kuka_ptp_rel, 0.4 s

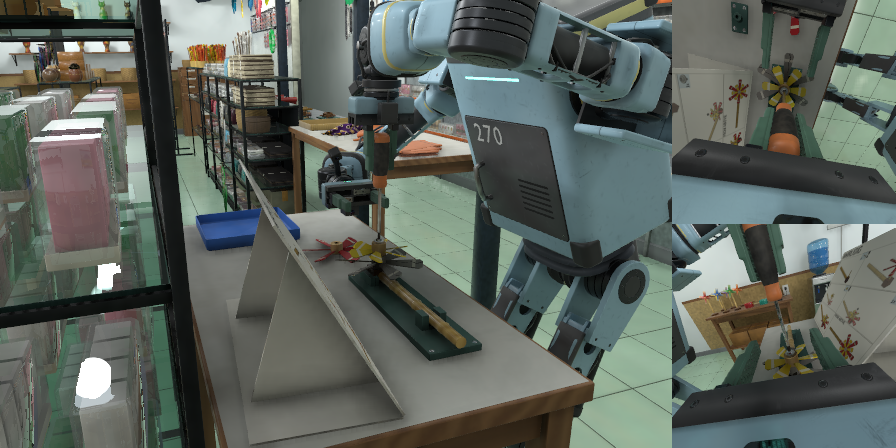R joints 45 50 -52 113 -39 38 -92, 379 -60 150, 2 100 0, 100 -2 0, 70. L joints 126 14 -94 109 103 -86 0, 376 -1 242, 3 1 -100, -100 7 -3, 29. Torso joints 461. Base. Camera 800 932 432, -32 -90 -29, -94 34 -2

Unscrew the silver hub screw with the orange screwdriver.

L: PTP_REL {A1 3.68, A2 -0.32, A3 -3.82, A4 -0.37, A5 2.54, A6 3.62, A7 45.58}
L: GRIP(0.0)
